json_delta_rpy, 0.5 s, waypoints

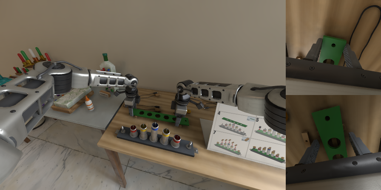R 553 -40 804, 0 0 -100, -100 -6 0, 72. L 537 222 803, 0 0 -100, 100 6 0, 51. Base. Camera 124 27 1246, 78 25 -58, 30 -95 0

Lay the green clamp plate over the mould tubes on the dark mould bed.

{"right": {"grip": 0.38}, "left": {"position": {"x": -0.1, "y": -0.1, "z": 0.3}, "grip": 0.38}}
